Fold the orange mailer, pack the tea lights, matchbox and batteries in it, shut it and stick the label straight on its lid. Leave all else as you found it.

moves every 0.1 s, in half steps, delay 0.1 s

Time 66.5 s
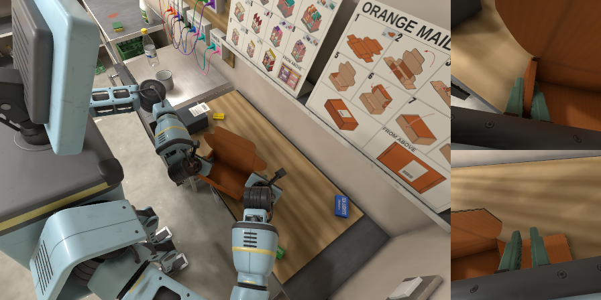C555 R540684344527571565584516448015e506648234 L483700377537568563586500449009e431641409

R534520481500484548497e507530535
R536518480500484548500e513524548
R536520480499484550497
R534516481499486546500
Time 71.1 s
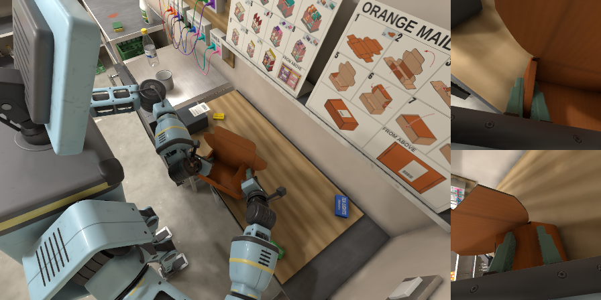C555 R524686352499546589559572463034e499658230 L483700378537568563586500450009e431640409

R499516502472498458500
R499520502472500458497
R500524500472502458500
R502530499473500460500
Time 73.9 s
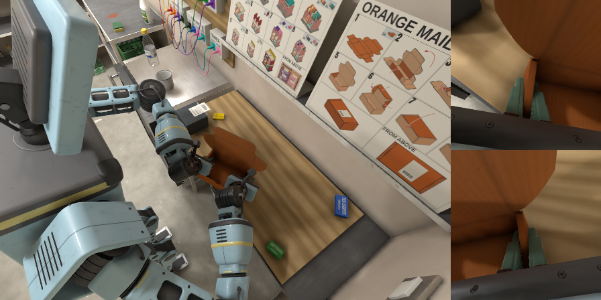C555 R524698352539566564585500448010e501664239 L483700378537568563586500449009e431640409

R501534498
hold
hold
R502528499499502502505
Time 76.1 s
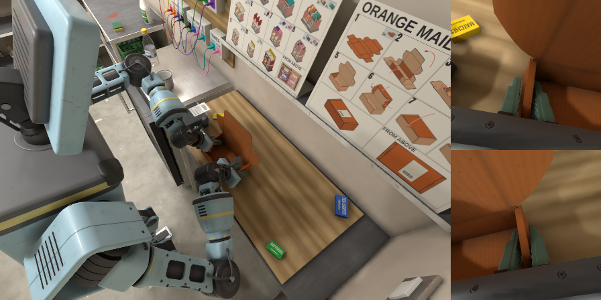C555 R519699361561567542556500417015e495681264 L491700402559568543559500419018e416629432

R495454497e516486512 L496460499
R490420486501502502526e524476514 L490420494502502499507
R499422457501516512500e519478503 L480394495506506509500e487420507
R511448425500534523516e510484489 L473390501516514521507e483404505
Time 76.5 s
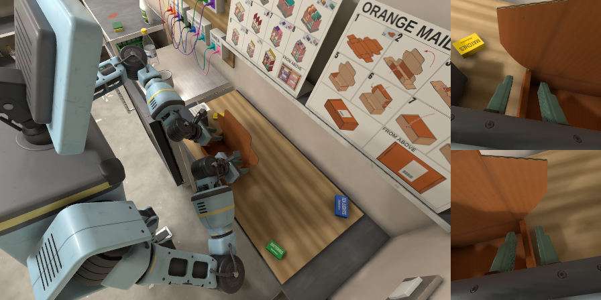C555 R517687359562568540553502415037e498678267 L490688403561567542556502417040e414623434

R529480397500548533500e502492468 L471396522524524537500e472396503
R540508382502556539506 L469414547528530551507
R542518377502558541500e501484434 L473436579520528555500
R542516377502558541506e517450415 L480454606510522553506
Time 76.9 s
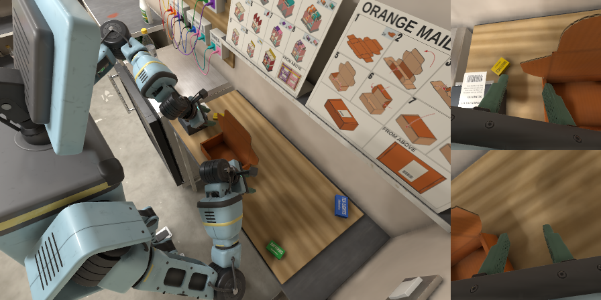C555 R523683339555580522522511403052e499677261 L484668408550574545538527412054e408601436

R543516381502558539500e522426403 L491480616494520549500
R542516384502558539500e516414401 L504502612479520547500
R540514390501554537500e507412407 L514536587469520539500
R535512398503550534500e496422422 L524566554462518530500
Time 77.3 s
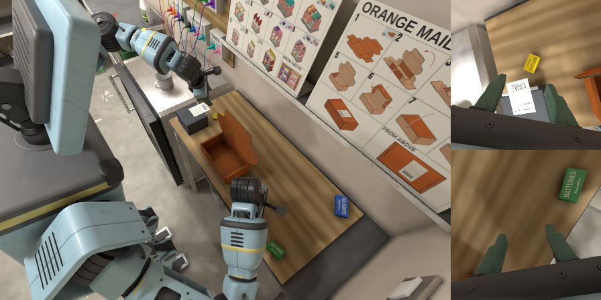C555 R532686313534594503475512404058e502662240 L482662432525590535510533406060e399597440

R533514403502546532500e488446437 L525582533461516527500
R532512409502544531500e485462452 L525582518466514521500
R523510430502534524500 L519570508475510515500
R512502466501516512500 L509534504489506505500
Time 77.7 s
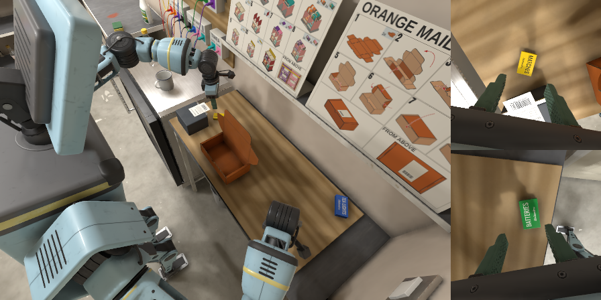C555 R540689291509600497440503420058e500649226 L487679440508600505494505400060e407612439

R502500491 L501508502498502501500
hold
hold
hold
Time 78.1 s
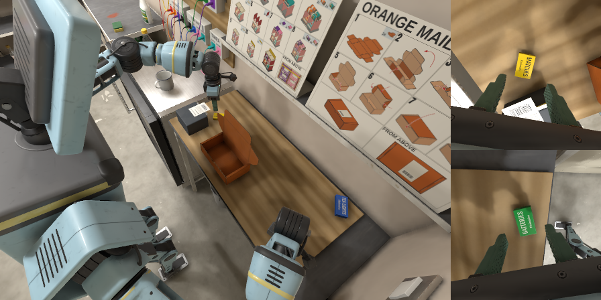C555 R541689287503600497434500425058e500647224 L488683441505600499491500400060e410616437

hold
R498500501
hold
hold
hold
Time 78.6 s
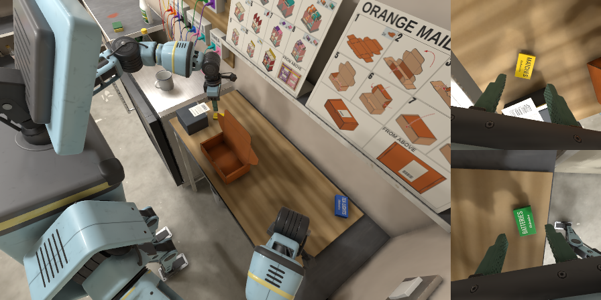C555 R541689287504600497434500424058e500647224 L488683441505600499491500400060e410616437

R503532497
R507562496
R505568497
R503558497
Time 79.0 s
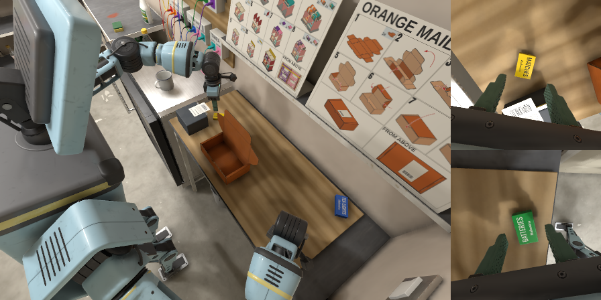C555 R542698287503600497434500425058e499649224 L488683441505600499491500400060e410616437

R501536498
hold
hold
R500500500499500498480
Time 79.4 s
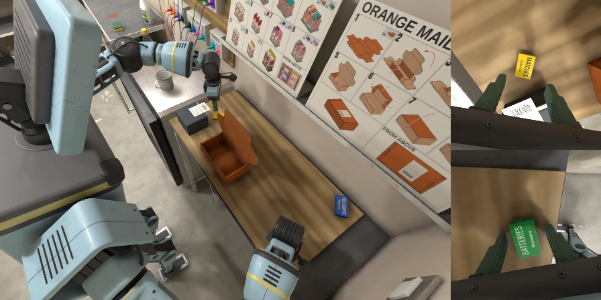C555 R542704286503600497434500424058e498651224 L488683441505600499491500400060e410616437

R500500500
hold
hold
R500500500500500500493
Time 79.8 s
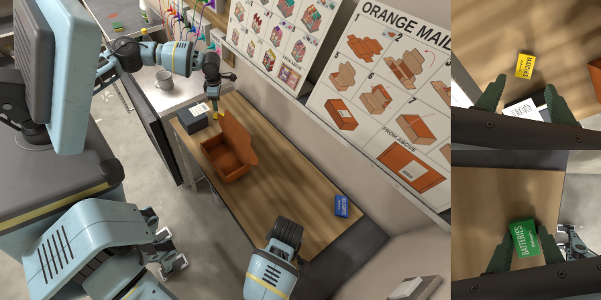C555 R542704286504600496434500424038e498651224 L488683441505600499491500400060e410616437

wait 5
R500498500
hold
hold
hold
R496460507
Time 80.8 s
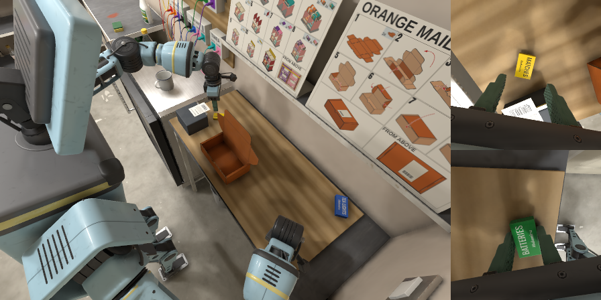C555 R542704286504600496434500424034e498651224 L488683440505600499491500400060e410616437

R487426520501494502500
R468434552500478500500
R450462585500460500500e528516551
R444476603500450500500e536504561
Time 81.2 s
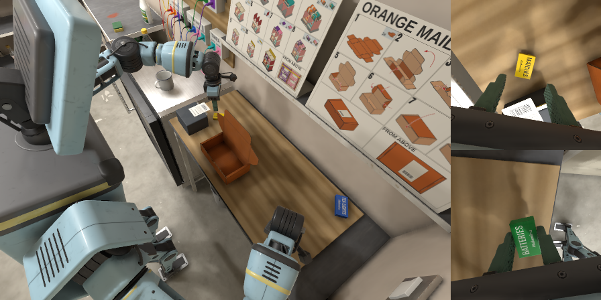C555 R540694289504600497438500422034e500651227 L488683440505600500491500400060e410616437

R445478605500448500500e540490568
R442480604501450502500e540486574
R442482604501450502500e540482581
R443482606500448500500e537478586
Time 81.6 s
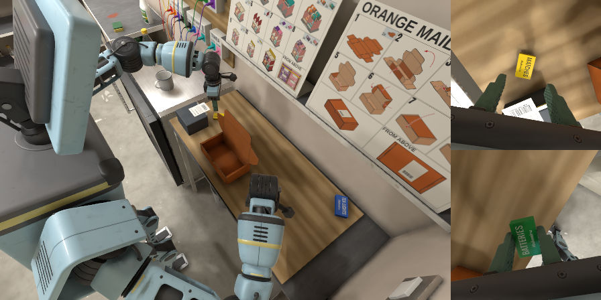C555 R526687315505600499475500403034e509650242 L488683441505600500491500400060e410616437

R445480605500448500500e532474591
R444480603501450502500e525474597
R442482604501450502500e519472598
R444482603502448499500e510476603
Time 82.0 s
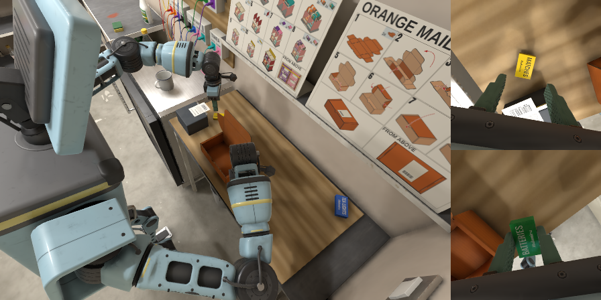C555 R515684335505600500510499401034e516644262 L488683441505600500491500400060e410616437

R446484601502450499500e500486601
R457502581500460500500
R472518559500472500500
R487518530501486502500
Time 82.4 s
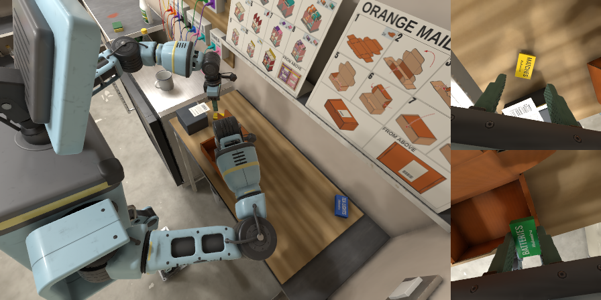C555 R503681357505600502547500412034e516641284 L488683441505600499491500400060e410616437

hold
R500498500502500499500
hold
R500504500 L501504502
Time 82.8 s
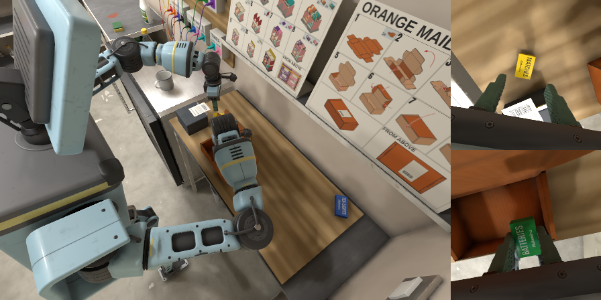C555 R500683363504600503555500416034e515642288 L488683440505600499491500400060e410616437

R505524503 L502526501500498500500
R509548504500498500500 L504550501
R511564503 L507568502500496500500
R512568505500498500500 L507570502
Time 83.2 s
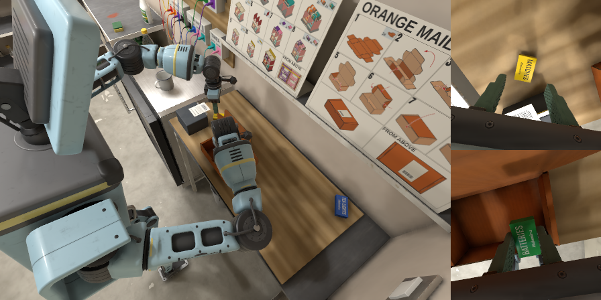C555 R501687363504600503555500416034e515645287 L488687441505600499492500400060e411619437

R507562504 L504564499
R505546503 L502550499
R502526501 L502528499
hold
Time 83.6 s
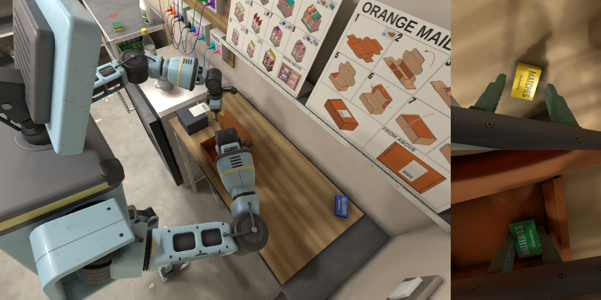C555 R503702364504600503556500417034e513651287 L490702441505600499494500400060e413628435

hold
L500500500500500500481
hold
hold
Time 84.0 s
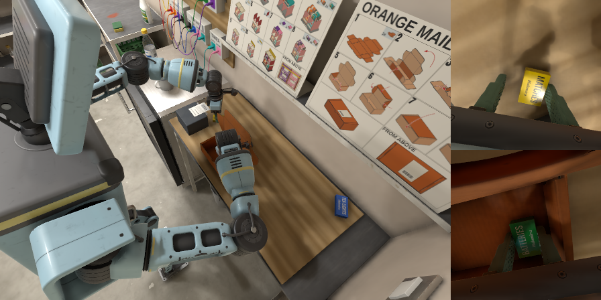C555 R503703364504600503556500417034e513651287 L490704441505600500494500400054e413629434

hold
R500500500500500500510 L500498500500500500493
hold
hold
